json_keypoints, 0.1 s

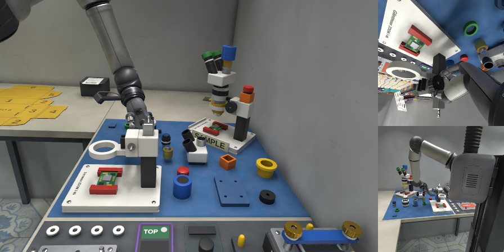R 222 -367 137, -94 -33 -1, 18 -47 -86, 28, tips 6 18 103, 15 59 105, 5 58 104, -8 36 47. Base. Camera -266 -605 413, 89 19 -42, 24 -97 7
{"arm": {"points": [335.4, -327.3, 138.4, 218.0, -356.1, 157.7, 226.6, -378.7, 116.3], "thumb": [6.1, 18.0, 103.4], "index": [14.8, 59.2, 104.8], "middle": [5.3, 57.9, 103.6], "ring": [-8.4, 35.8, 47.3]}, "base": [0.0, 0.0, 0.000]}

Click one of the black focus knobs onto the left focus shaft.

{"arm": {"points": [319.5, -332.6, 138.1, 203.3, -363.5, 151.9, 208.6, -379.0, 123.6], "thumb": [17.4, 63.0, 79.9], "index": [17.0, 34.1, 95.5], "middle": [4.1, 37.1, 94.2], "ring": [-8.3, 35.8, 47.2]}, "base": [0.0, 0.0, -0.001]}
